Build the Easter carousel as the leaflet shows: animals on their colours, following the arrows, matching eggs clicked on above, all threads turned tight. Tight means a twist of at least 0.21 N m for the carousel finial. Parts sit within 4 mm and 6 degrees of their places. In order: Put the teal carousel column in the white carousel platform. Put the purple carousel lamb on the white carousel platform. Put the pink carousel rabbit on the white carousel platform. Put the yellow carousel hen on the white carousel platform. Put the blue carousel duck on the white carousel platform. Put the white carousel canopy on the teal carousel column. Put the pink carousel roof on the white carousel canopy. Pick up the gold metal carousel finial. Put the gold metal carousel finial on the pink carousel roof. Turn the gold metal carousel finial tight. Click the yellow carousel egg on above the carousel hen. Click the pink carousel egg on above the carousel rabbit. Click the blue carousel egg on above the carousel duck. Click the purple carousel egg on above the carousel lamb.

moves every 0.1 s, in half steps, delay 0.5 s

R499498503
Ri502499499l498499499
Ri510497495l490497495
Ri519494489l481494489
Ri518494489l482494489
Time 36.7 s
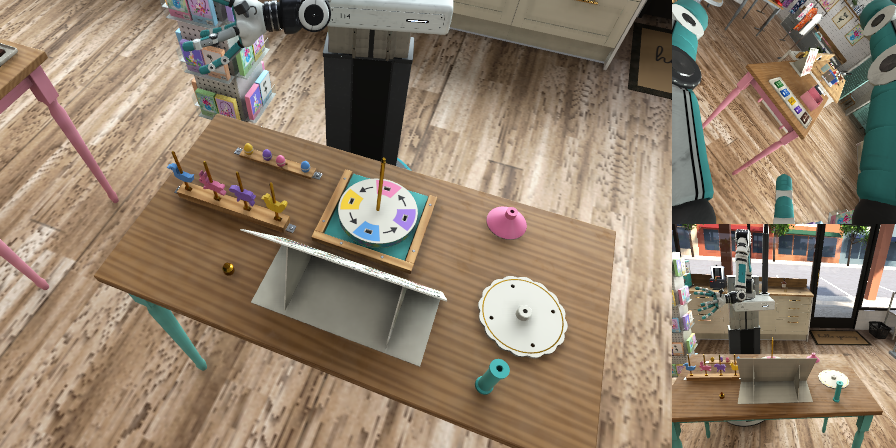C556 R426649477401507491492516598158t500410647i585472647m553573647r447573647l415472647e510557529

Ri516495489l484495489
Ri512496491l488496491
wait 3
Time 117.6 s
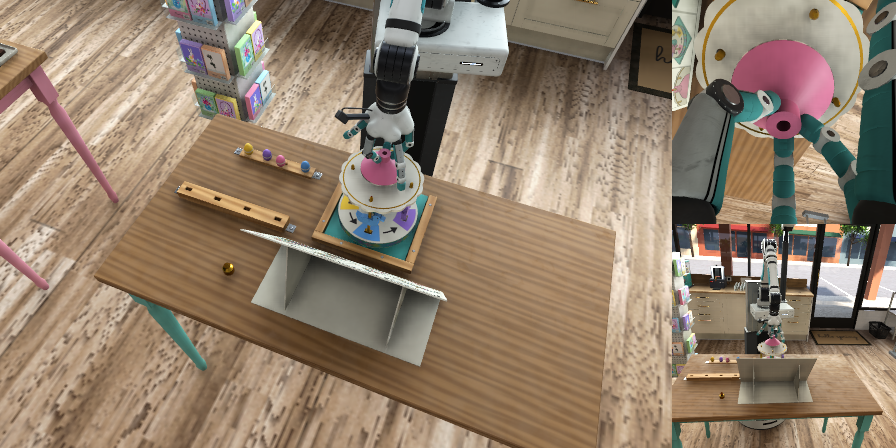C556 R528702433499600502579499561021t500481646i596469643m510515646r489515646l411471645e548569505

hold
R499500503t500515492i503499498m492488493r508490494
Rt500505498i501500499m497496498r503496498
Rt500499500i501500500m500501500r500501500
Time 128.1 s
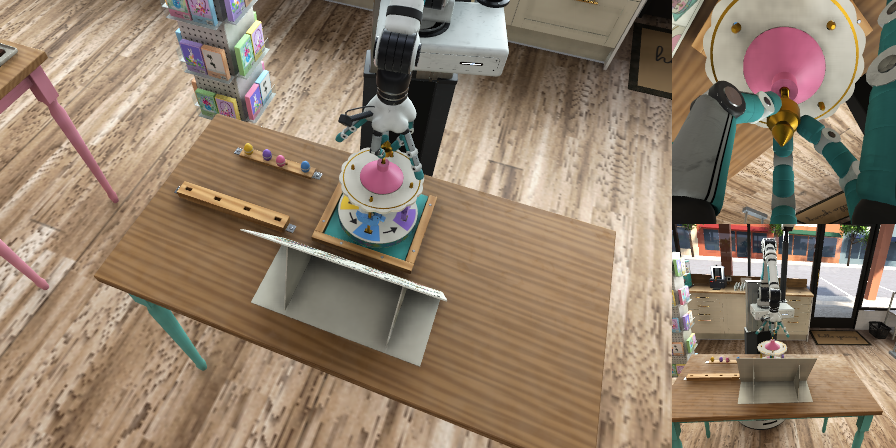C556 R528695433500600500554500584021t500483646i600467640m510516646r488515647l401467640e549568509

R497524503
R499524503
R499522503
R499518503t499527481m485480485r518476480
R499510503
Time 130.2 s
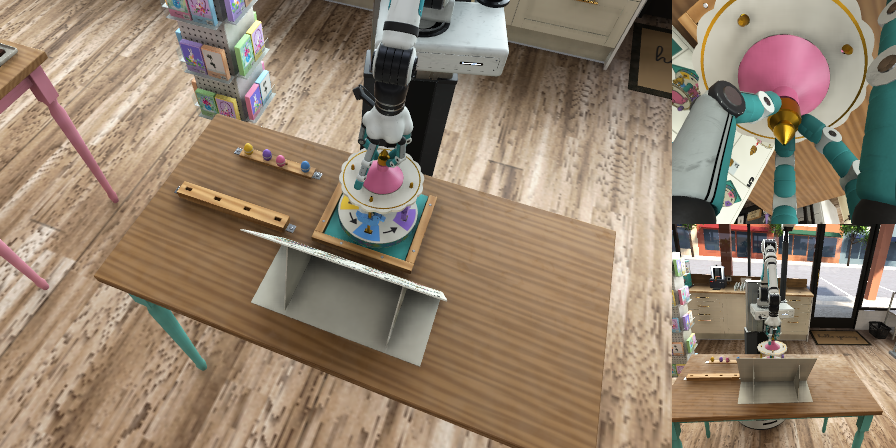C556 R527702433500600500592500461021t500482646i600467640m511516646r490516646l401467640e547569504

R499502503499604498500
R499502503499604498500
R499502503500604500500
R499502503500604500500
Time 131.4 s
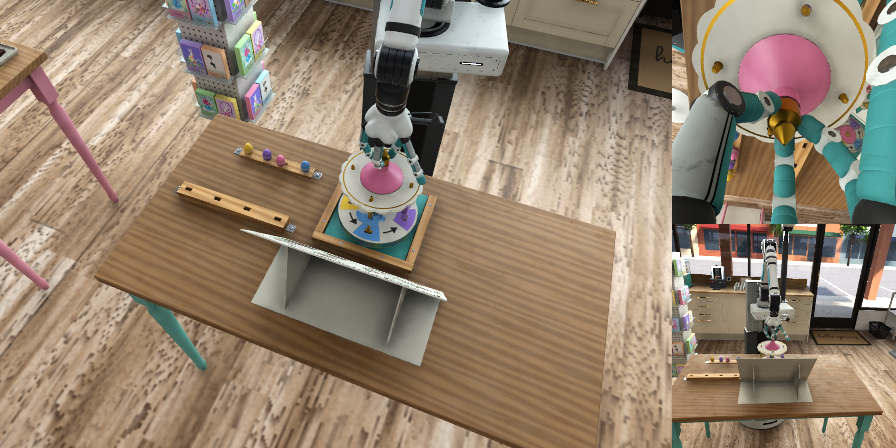C556 R528703433499600500412499452021t500482646i600467640m511516646r489515646l401467640e548569504

R499502503498608501500
R499502503498610501500
R499502503500602500500t499527481m485480484r514475481
R499502503500588500500
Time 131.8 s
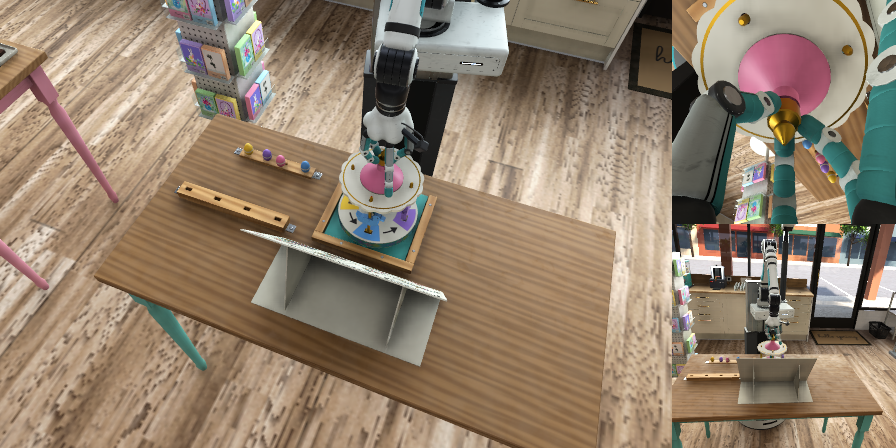C556 R528703433500600500407500538021t500482646i600467640m511516646r489515646l401467640e547569504

R499502503500558500500
R499502503500526500500
hold
hold
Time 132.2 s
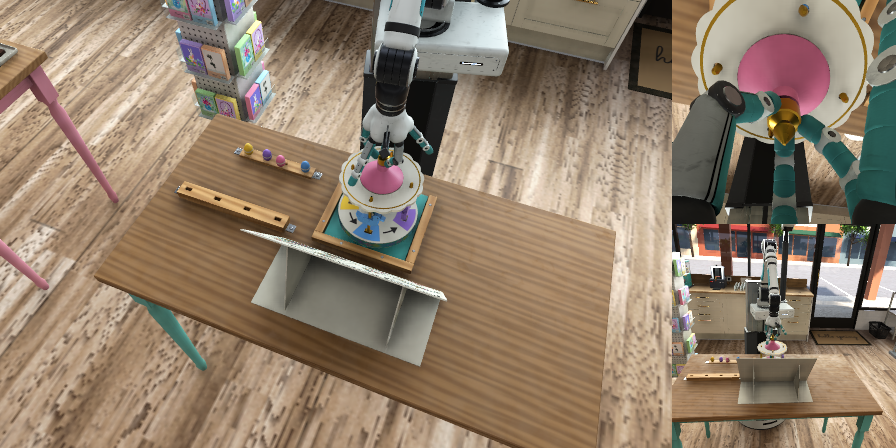C556 R528703433499600500463500593021t500482646i600467640m511516646r489515646l401467640e547569504

R499498503
hold
hold
hold
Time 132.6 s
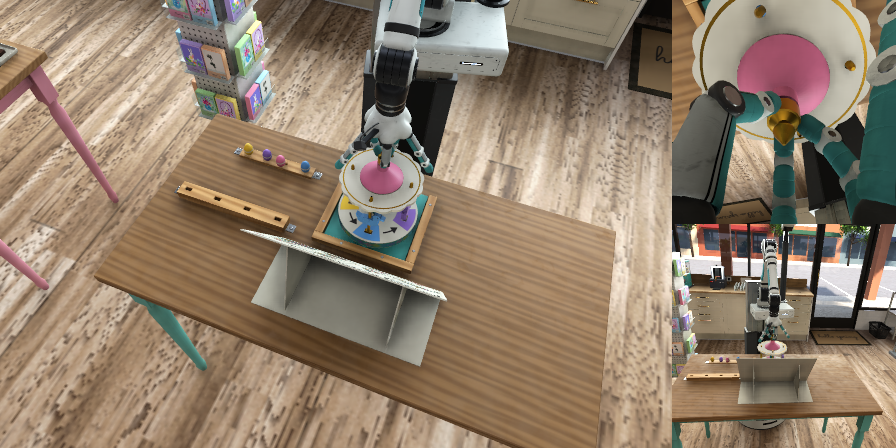C556 R527703433500600500506500600021t500482646i600467640m511515646r489515646l401467640e547569504

R499500503t499523486m487484488r512479486
R501502502500502500500t500509495m495494496r505492495
Rt500499500m500500501r500500501
R499502503500494500500m500501500r499500500
R499502503500468500500r499500500
R499500503500438500500t500500499m500500499r500500499
R499498503500414500500t500498499m502501499r499502499
R499498503500402500500t500495499i504499497m504504499r498505499l496499497
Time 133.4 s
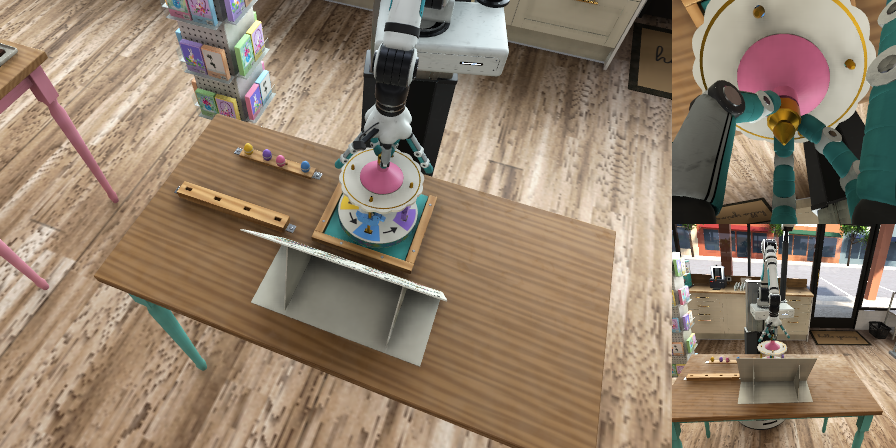C556 R528703433500600500507500600022t500481646i600467640m512516646r489516646l401467640e547569504

R499498503500398500500t500495500i506498495m503504500l493498494
R499498503500396500500i505499496m502503501l493498494
R498496501500396500500t500499501i510497492r499501501l491497493
R498498501500396500500i510497492m500500501l492497494
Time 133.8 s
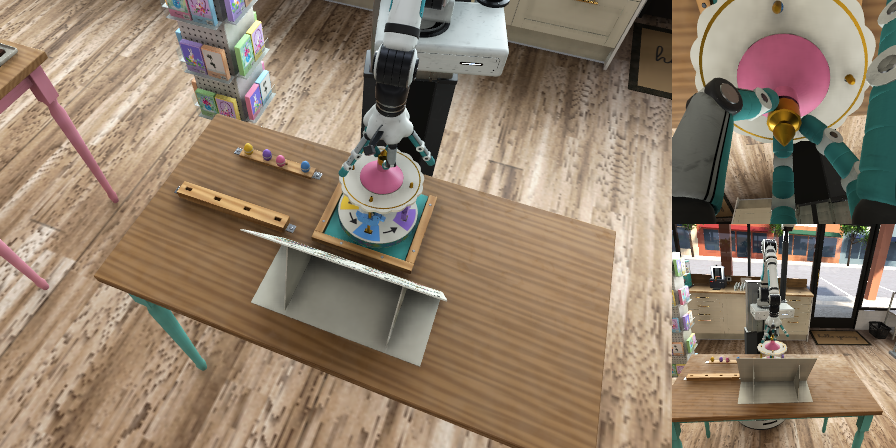C556 R528703433499600500475500597026t500479646i600467640m512517646r487517647l401467640e547569504

R499498503500396500500
R499498503500398500500
R499498503500398500500i503499497l499500499
R499500503502396499500
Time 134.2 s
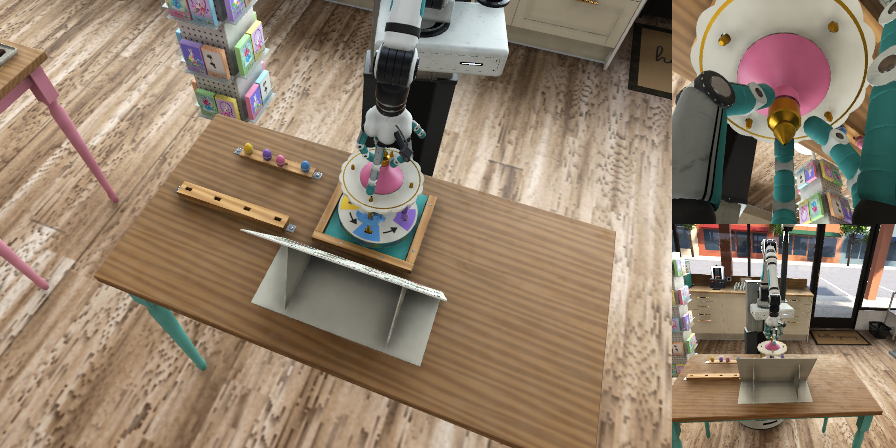C556 R528703433499600500420499561035t500474646i602467638m515521646r485521646l396466636e548569504

R499500503502396499500l498499498
R498498501500396500500l497499497
R499498503500396500500l498499498
R499498503500398500500
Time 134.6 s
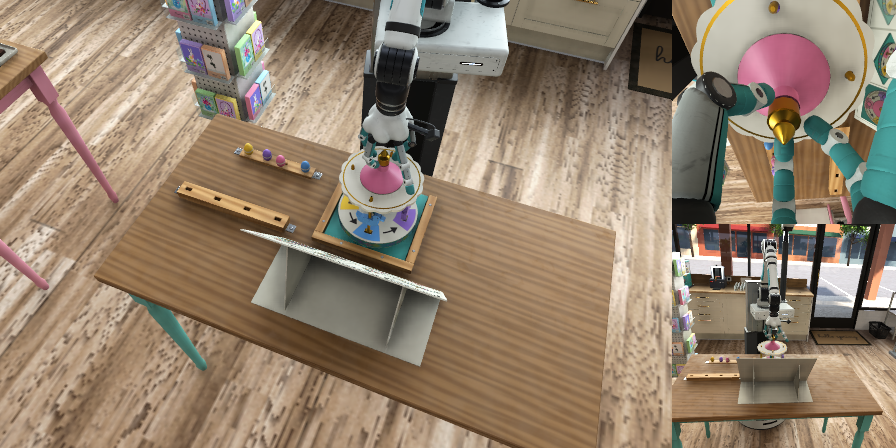C556 R528703433499600500402499478036t500474647i611464631m515521647r485521647l389464631e548569504

R499498503500398500500l499500499
R499498503500396500500
R499500503500396500500
R499500503500396500500
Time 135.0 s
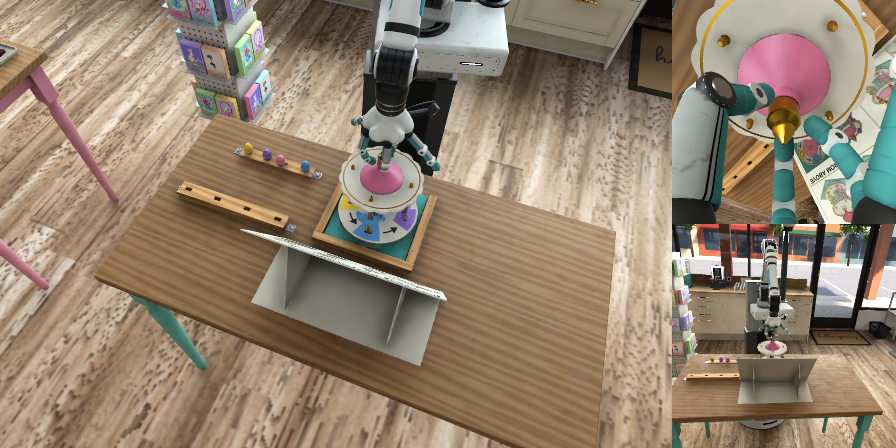C556 R528703433499600500446499416036t500474647i613463629m515521647r485521647l388463630e547569504

R499498503500396500500l498499498
R499498503500398500500
R500498500500398500500
R501498502500396500500l499500499
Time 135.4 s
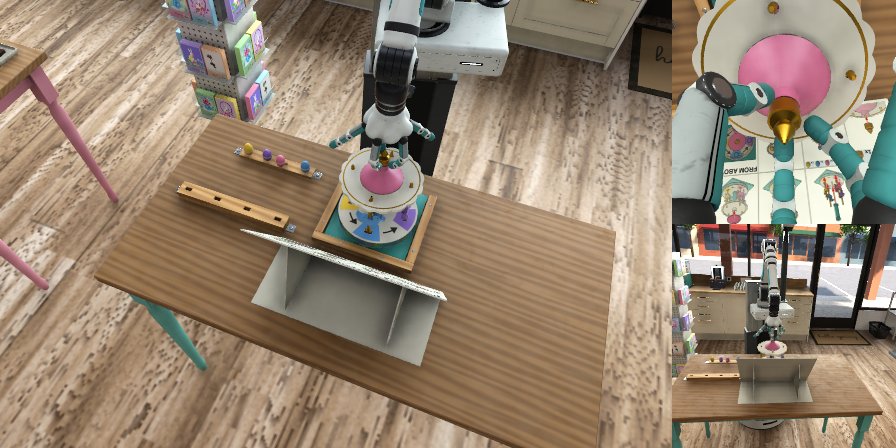C556 R528703433500600500520500402036t500474647i613463629m515521647r485521647l389464630e547569504

R499498503501396502500
R499500503501396502500
R499500503500396500500
R499498503500396500500
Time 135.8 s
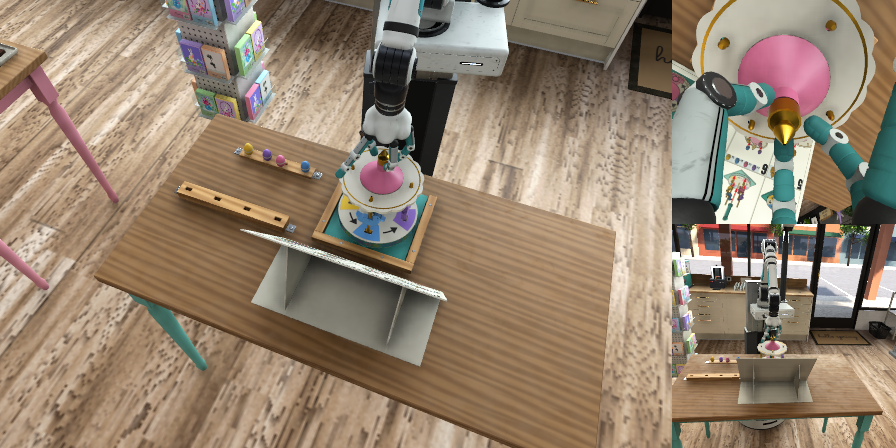C556 R527703433500600500583500444036t500474647i613463629m515521647r485521647l387463629e547569504

R499498503500398500500t500501500r501499500
R499498503500406500500t500504500m497496500r503496500
R499498503500416500500t500508500m495494500r505494500
R499498503500446500500t500508500m494492500r503495500
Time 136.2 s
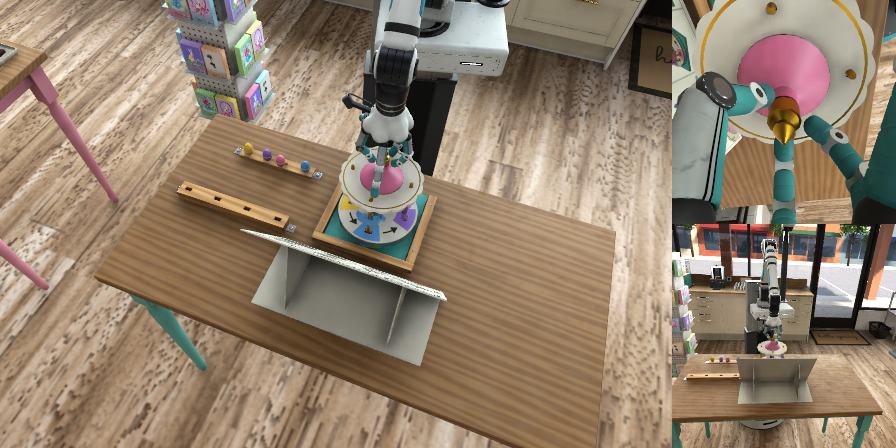C556 R528703433500600500598500518036t500474647i613463629m515521647r485521647l388464630e547569504

R499500503500478500500m497495500r503495500
Rt500503498m499497498r502497498
Rt500515491i496501504m492489492r509489492l501500501
R499500503499524498500t500524483i494502505m487481485r515482485l504501503
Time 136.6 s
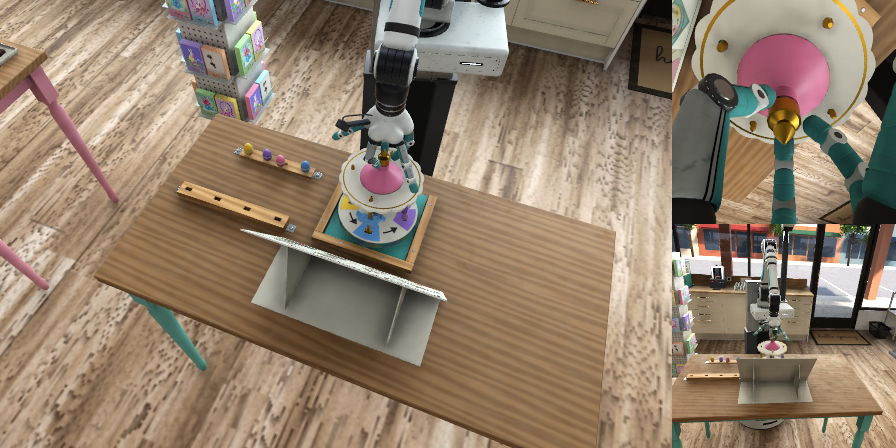C556 R528703433500600500561500579031t500477647i613463629m514519647r486519647l389464631e547569504

R499498503499554498500t500529479i494502505m484478482r517479482l506502505
R499498503500580500500t500528480i494502505l506502505
R499498503500594500500t500527481i494502505r515478483l506502505
R501496502500602500500i494502505l506502505
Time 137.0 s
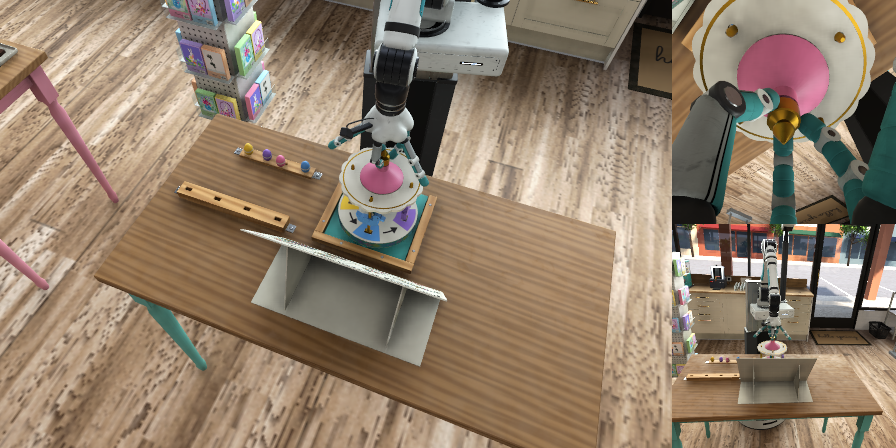C556 R527702433499600500547500588024t500480647i613463629m512516648r488516647l389464631e547569504

R499496503500604500500i494502504m482480483l506502504
R499498503500604500500i494502504l503501502
R501498502498604501500
R501496502498604501500i495501503l503501502
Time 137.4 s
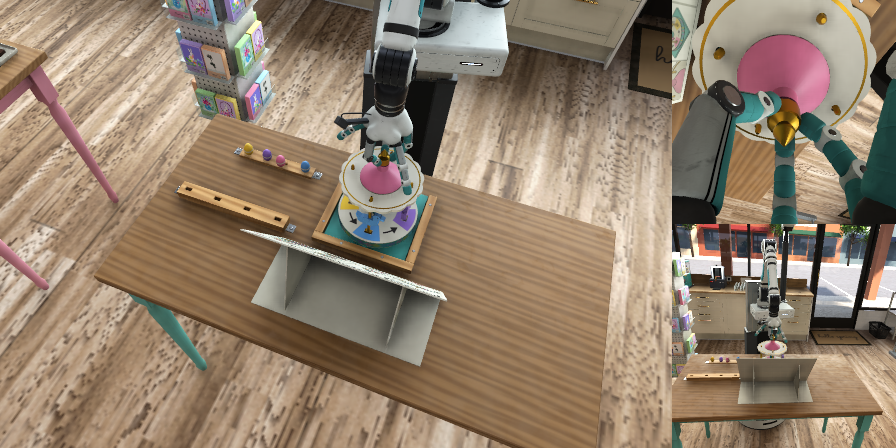C556 R527703433500600500575500567021t500482646i607465635m512515646r489516646l394466635e547569504

R499496503500604500500
R498498501500604500500
R498498501500602500500
R498496501500602500500i498501501m482480483
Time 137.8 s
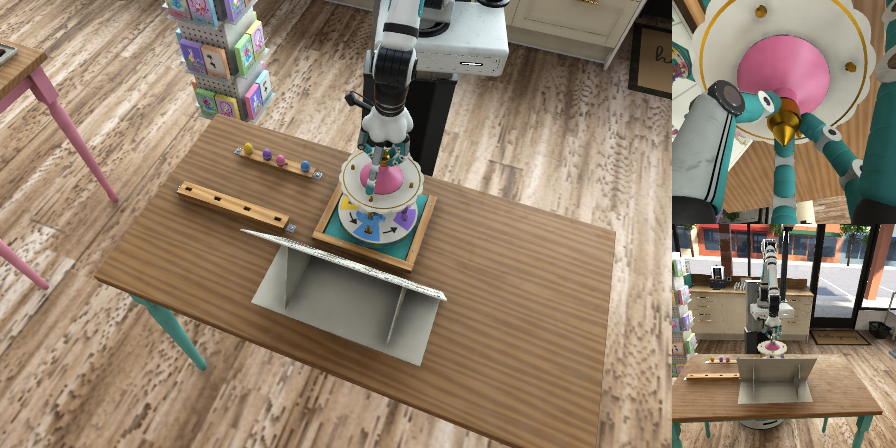C556 R527703433500600500599500487021t500482646i598468641m512515646r489516646l401468640e547569504

R498496501500604500500
R498498501498604501500
R498498501498604501500
R498496501499604498500i498501501m481481483
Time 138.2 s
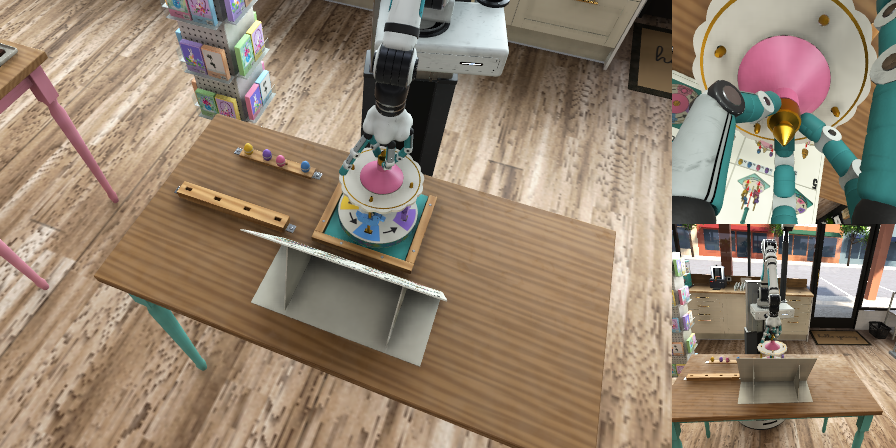C556 R528703433500600500561500421021t500482646i595469643m512515646r489516646l403469642e547569504

R498498501499604498500
R499498503500604500500
R499496503500604500500
R497498503500604500500
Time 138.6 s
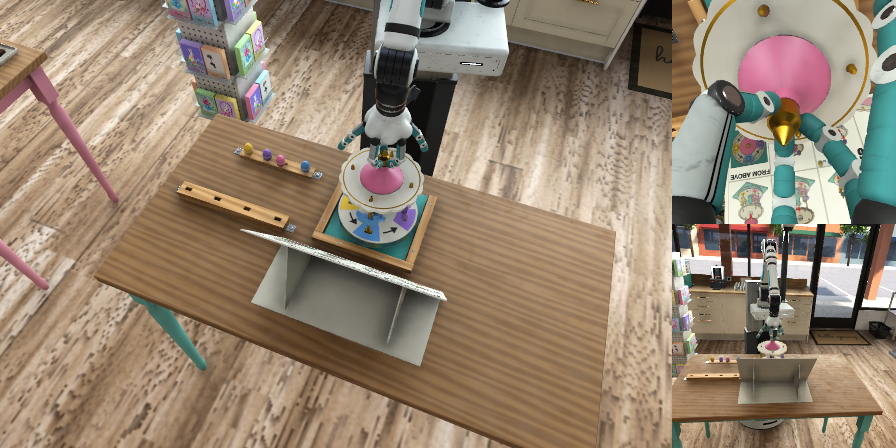C556 R528703433499600500489500401021t500482646i593470644m512515646r489516646l404469642e547569504

R497498503500604500500
R499496503498604501500
R497496503498604501500
R497498503500602500500
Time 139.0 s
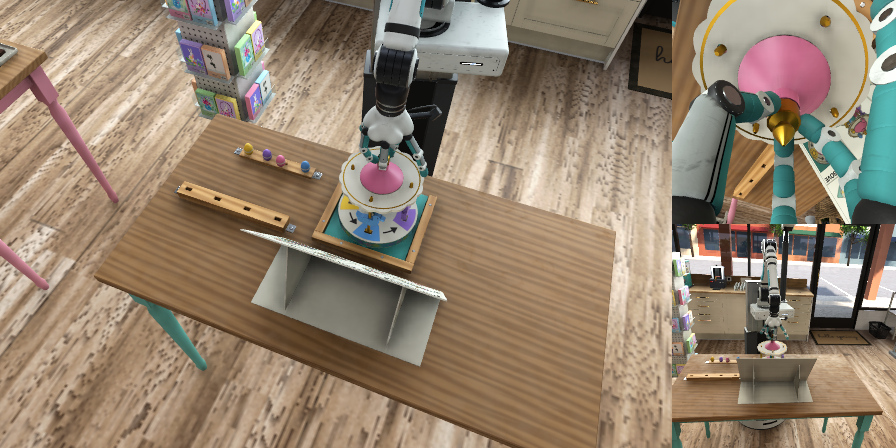C556 R528703433500600500429500430021t500482646i591470644m511515646r489515646l404469642e547569504

R499498503500602500500
R499496503500604500500
R499496504500604500500
R499498504498604501500
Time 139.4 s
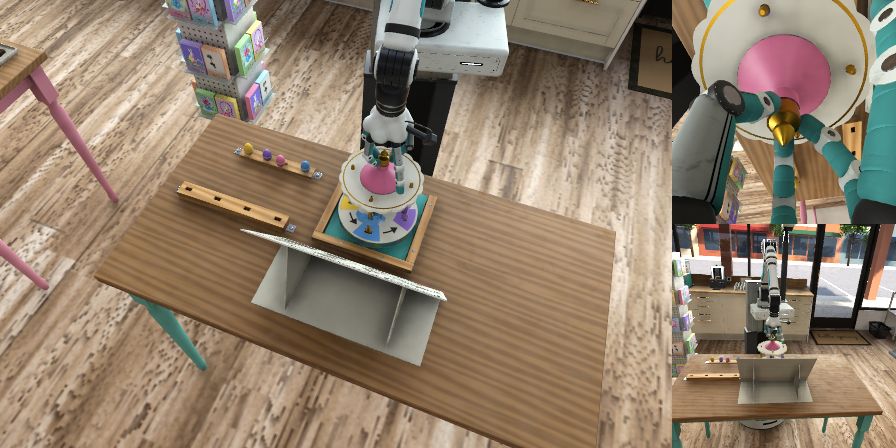C556 R528703433499600500400499500021t500482646i591470645m511515646r489515646l404469642e547569504

R499498504498598501500
R499496503499588498500
R499496503499566498500
R499498503500532500500
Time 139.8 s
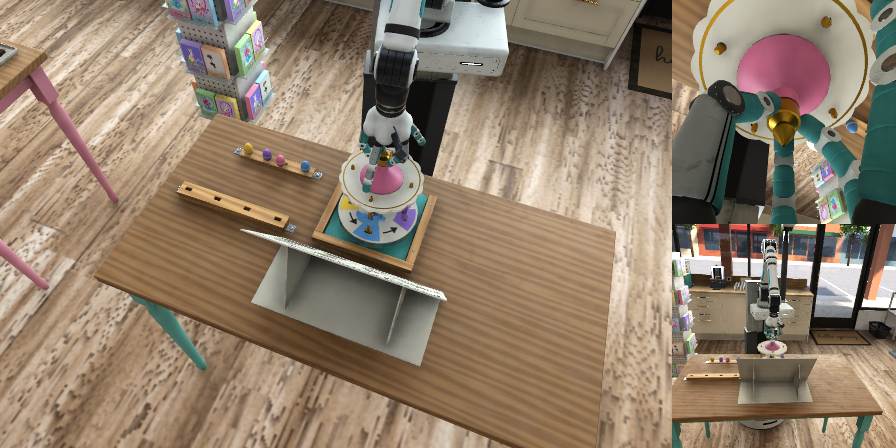C556 R528703433499600500428499569021t500482646i591470645m511515646r489515646l404469642e547569504

hold
R501496502500500500500
hold
Rt500516491m489488492r510488492
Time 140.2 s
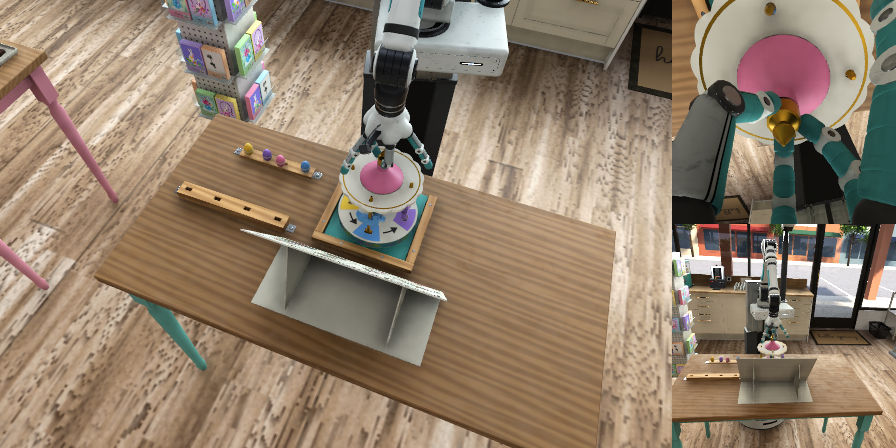C556 R527703433500600500498500600021t500482646i591470645m511515646r489515646l404469642e547569504

Rt500501499m499499499r501499499
Rt500499500m500501500r499500500
Rr499500500
R499498503500486500500t500500499m500500499
R499498503500456500500t500500499m500500499r500500499
R499498503500428500500t500496499m502503499r498503499
R499500503500410500500t500494500i510497494m503504500r497505499l492497494
R499500503500400500500t500495501i513496492l491497493
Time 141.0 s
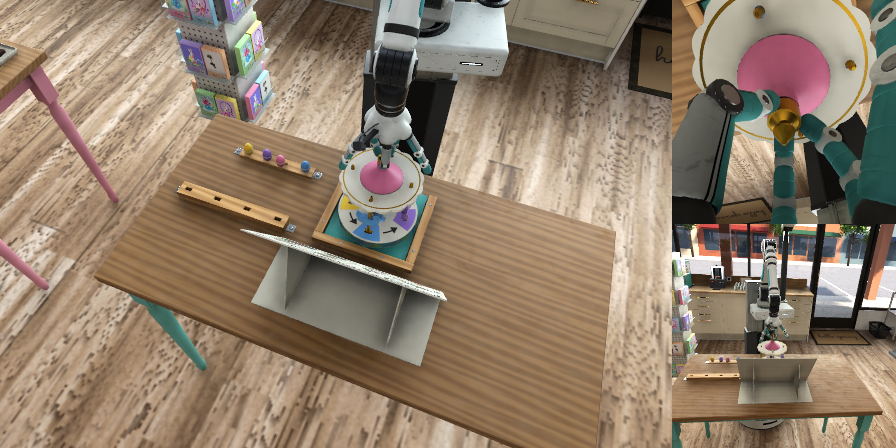C556 R528703433500600500506500600025t500480646i591470645m512517647r488517647l404469642e547569504

R499498503500396500500t500498501i513496492r499502501l490497493
R499498503500396500500i511496491l490497492
R499498503500396500500i508497493l492498494
R499498503500396500500i504499497
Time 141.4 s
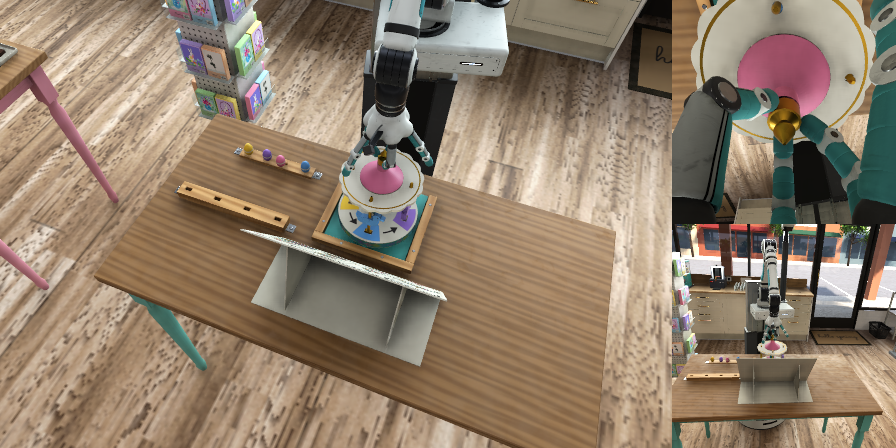C556 R528703433500600500477500597028t500479645i591470645m513518646r487518646l404469642e547569504

R499498503500396500500i503499498l498499498
R499500503500398500500i504499497l498499498
R499500503500398500500i504499496
R499498503500396500500i503499497
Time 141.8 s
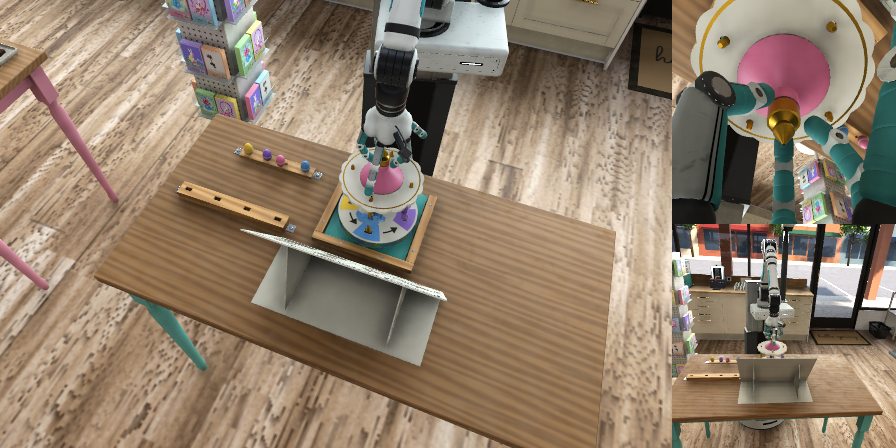C556 R528703433499600500416499554036t500474646i607466635m515521647r484521647l392465634e547569504

R499498503500396500500
R499498503500396500500
R499498503502396499500
R499498503502398499500
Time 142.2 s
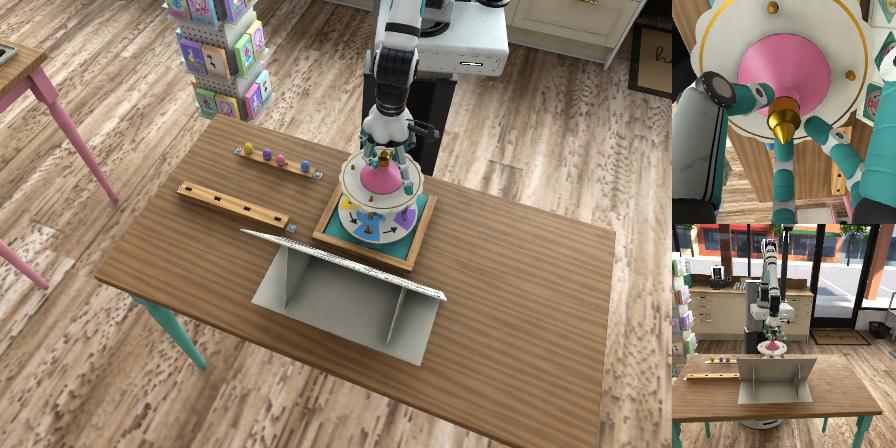C556 R528703433499600500402499480036t500474646i610465632m515521647r485521647l389464631e547569504

R498498501500398500500
R498498501500396500500
R499498503500396500500
R499500503500396500500
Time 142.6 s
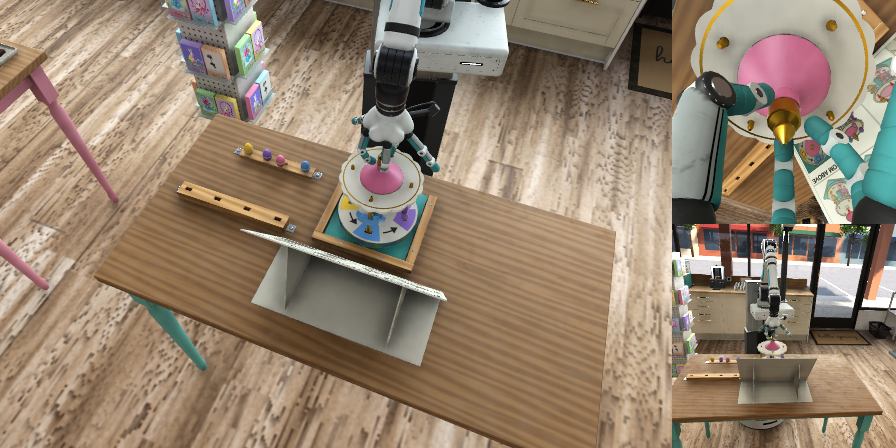C556 R528703433499600499436499423036t500474646i612464630m515521647r485521647l387463629e547569504

R499500503500396500500
R499498503500398500500
R499498503500398500500
R499498503500396500500
